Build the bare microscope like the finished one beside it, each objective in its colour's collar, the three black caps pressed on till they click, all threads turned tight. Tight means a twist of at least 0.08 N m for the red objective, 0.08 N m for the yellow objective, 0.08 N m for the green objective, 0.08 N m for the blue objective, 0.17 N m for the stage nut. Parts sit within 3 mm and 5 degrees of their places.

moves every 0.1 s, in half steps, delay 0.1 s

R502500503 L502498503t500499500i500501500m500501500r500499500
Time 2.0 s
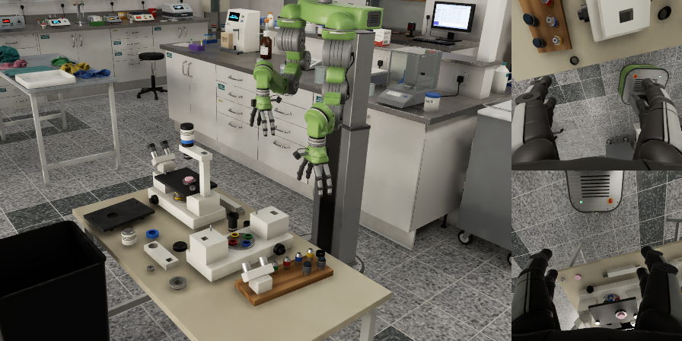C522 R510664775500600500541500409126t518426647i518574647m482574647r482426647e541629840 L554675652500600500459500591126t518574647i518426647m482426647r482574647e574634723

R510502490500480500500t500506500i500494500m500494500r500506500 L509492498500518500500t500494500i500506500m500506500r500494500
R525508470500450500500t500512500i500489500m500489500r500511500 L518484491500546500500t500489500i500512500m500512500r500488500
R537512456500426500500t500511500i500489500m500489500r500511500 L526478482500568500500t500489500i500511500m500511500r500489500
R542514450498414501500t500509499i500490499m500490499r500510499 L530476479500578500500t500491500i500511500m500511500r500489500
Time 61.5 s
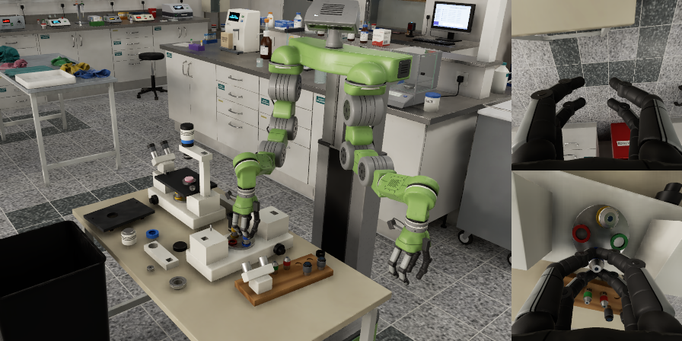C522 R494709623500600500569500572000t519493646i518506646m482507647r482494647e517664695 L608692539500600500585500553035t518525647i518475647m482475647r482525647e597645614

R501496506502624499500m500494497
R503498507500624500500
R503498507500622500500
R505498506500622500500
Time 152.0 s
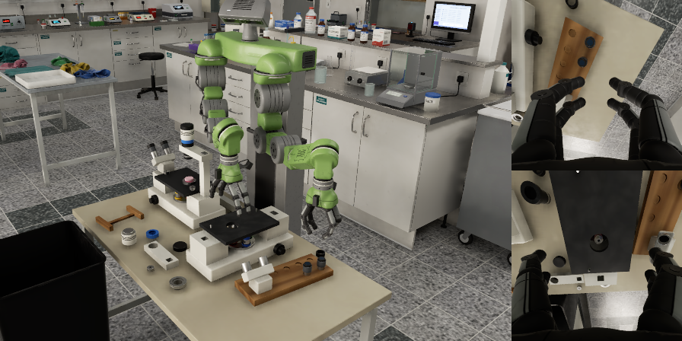C522 R480681624500600500559499419126t519419643i518582641m482584641r482417641e467641697 L551684585501600500583499444035t518525647i518475647m482475647r482525647e527643655

R384448466500508500500t500507502i500489503m500488504r500511503 L367508492501494502500
R380456472500508500500t500505501i500490501m500490502r500510501 L368510493499494503500
R376466483501508502500t500504500i500488500m500489500r500512500 L370510494499492503500
R373472491499508503500t500504500i500488500m500488500r500512500 L369510497499492503500
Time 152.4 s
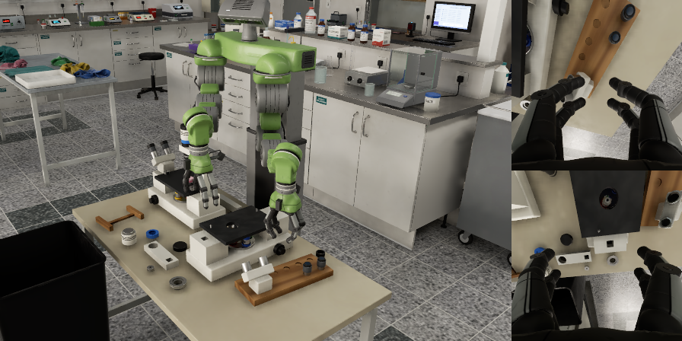C522 R453669615501600500554500416120t518431647i518566647m482568647r482434646e455628691 L520687582501600500586499448035t518525647i518475647m482475647r482525647e518647656

R373476500498508501500t500507500i500488500m500489500r500512500 L369510497501494502500e457508486
R372480507498508501500t500509500i500488500m500488500r500513500 L368514500501494502500e454500485
R371482516498508501500t500509499i500488500m500488500r500513500 L369516501498494501500e452502486
R373488524500506500500t500509499i500488500m500488500r500512500 L370518503498494501500
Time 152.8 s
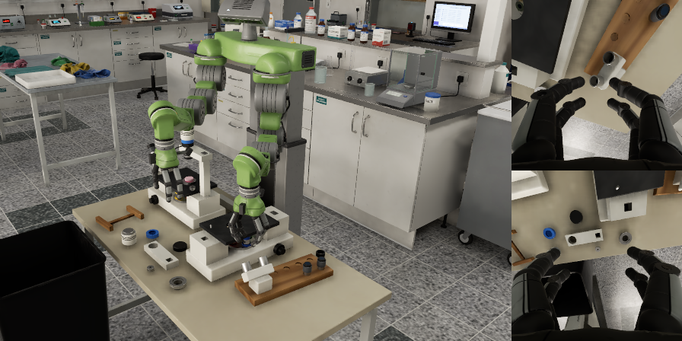C522 R426665615500600500549500413095t518440647i518551647m482552647r482450646e441620689 L493690581501600501588500453035t518525647i518475647m482475647r482525647e509649654

R375490534500506500500t500509500i500488500m500488500r500512500 L370520508499494503500
R376490542501508502500t500509500i500488500m500488500r500512500 L371524511499494503500
R379494552499508503500t500510500i500488500m500488500r500512500 L373530515499494503500
R381496558498508501500t500510500i500488500m500488500r500512500 L376534521499492503500
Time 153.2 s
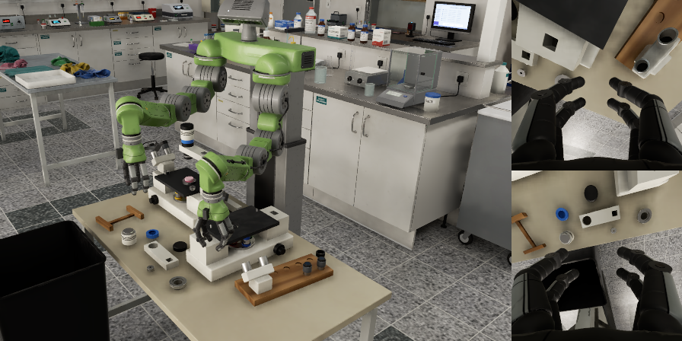C522 R400663621500600500545500411068t518452647i518536647m482538647r482464646e428617692 L466695582501600500590499456035t518525647i518475647m482475647r482525647e498651651

R387500566500508500500t500510500i500495500m500489500r500505500 L378538526499492503500
R389498571500508500500t500512500i500495500m500495500r500505500 L378544531498494501500
R395500580501508502500t500512500m500496500 L382550535498494501500
R399504587501508502500t500505500i500498500r500501500 L386554540499494503500
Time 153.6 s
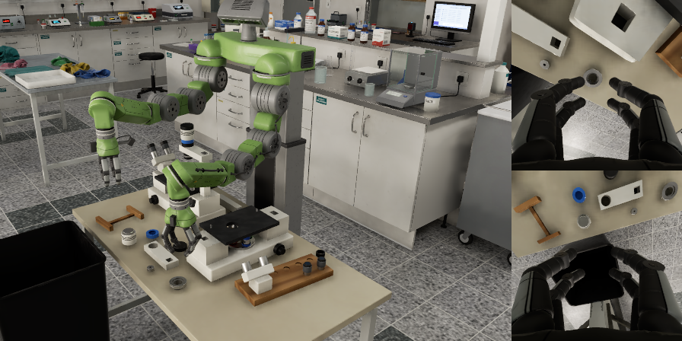C522 R376663634501600499540499408046t518466647i518528647m482527647r482473646e415619699 L440704588501600500592499461035t518525647i518475647m482475647r482525647e486655649

R405504591500506500500t500505498i500488497m500488497r500511497 L393558546
R407504596500508500500t500502500i500499500m500499500r500501500 L399560548499496503500
R413506600502508499500t500505500i500495499m500495499r500505499 L415556545
R418508605503508501500t500514497i500484495m500485495r500516495 L435544536
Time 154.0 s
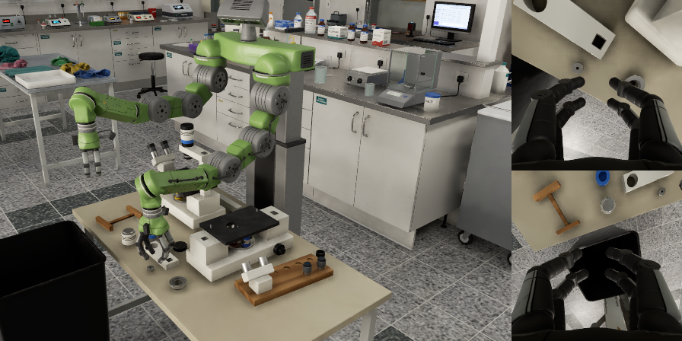C522 R356665652500600499534499406034t518472646i518522646m482521646r482478646e405623709 L418716597501600501593499464035t518525647i518475647m482475647r482525647e474658650

R426508608501506502500t500502501i500503501m500504501r500496501e464512556 L464524523
R432510612500508500500t500497501i500508502e470510560 Le494496501
R438510615500508500500e473504562 L503498501e499500498
R443512617502508499500e475506562 L504500500e500506496
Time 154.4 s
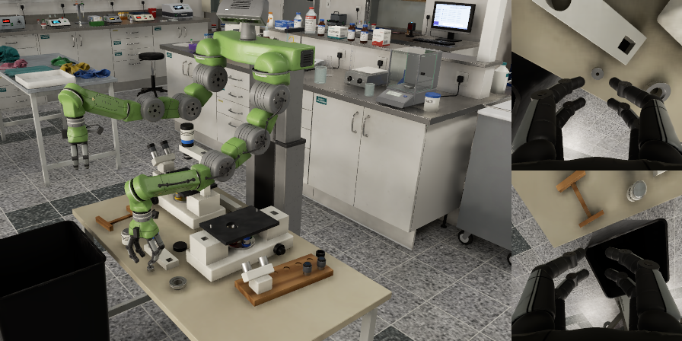C522 R340667674500600499529499404031t518476646i518522646m482522646r482477646e398626721 L411721600501600500594499465035t518525647i518475647m482475647r482525647e469658652

R446512620503508501500e479512562 Le498504495
R452516622503508501500e480516559
R459516624500508500500e487514563 Le497498497
R465516627500508500500
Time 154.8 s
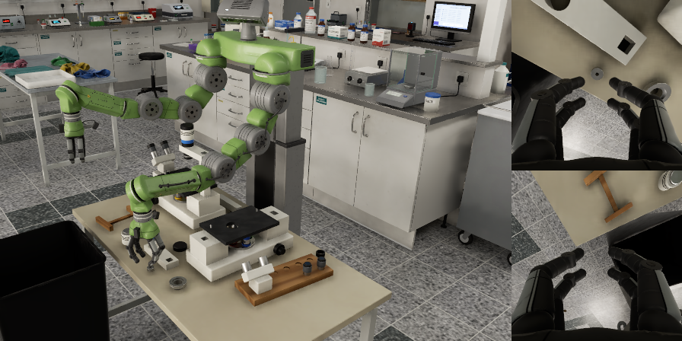C522 R329670699500600500524500403035t518474646i518525647m482525647r482475647e394629734 L412721600500600500594500465035t518525647i518475647m482475647r482525647e470659652

R472518629502506499500
R478518628502506499500
R487522628502508499500
R494522630501508502500
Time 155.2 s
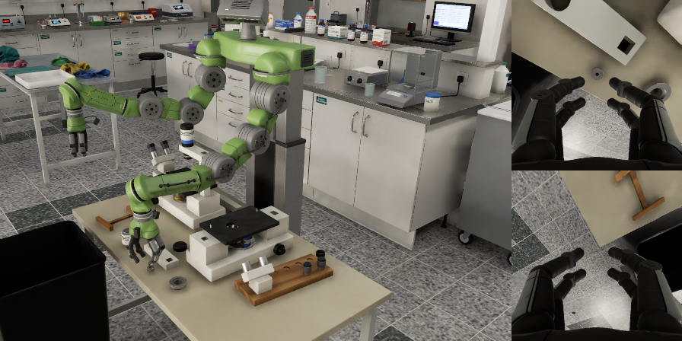C522 R323674725501600499519499402035t518474646i518525647m482525647r482474647e393632748 L412721600500600500593500465035t518525647i518475647m482475647r482525647e470659652

R501524629501508502500
R507526628502508499500
R515528627502508499500
R523528625502508499500
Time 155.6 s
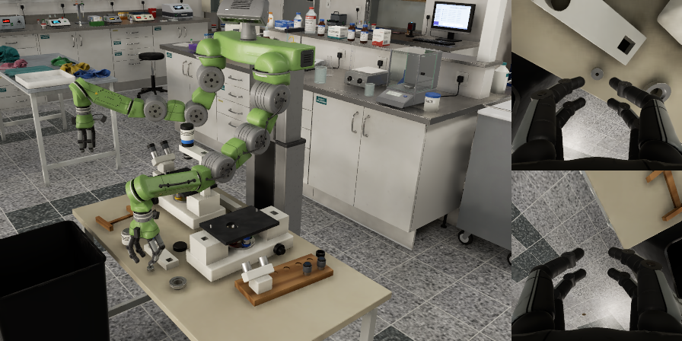C522 R323679752500600499514499401035t518474646i518525647m482525647r482474647e396638761 L412721600500600500593500465035t518525647i518475647m482475647r482525647e470659652

R533530623502508499500
R540532620502506499500
R548536617502506499500
R555536613502508499500
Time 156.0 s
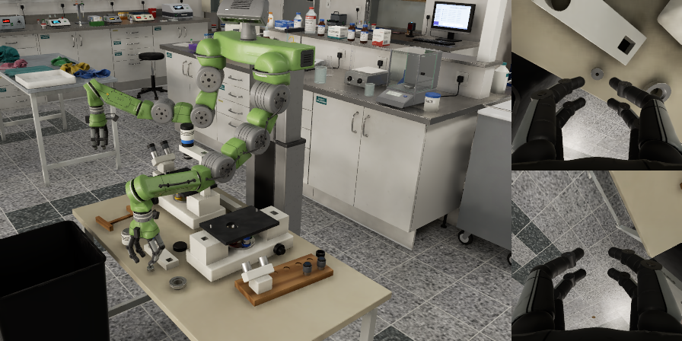C522 R330686777500600499509499400035t518474646i518525647m482525647r482474647e403644772 L412721600500600500593500465035t518525647i518475647m482475647r482525647e469659652

R565538607
R572540602502504499500e557526529 Le497500499
R578542596e560526526
R585542591500502500500e560528521
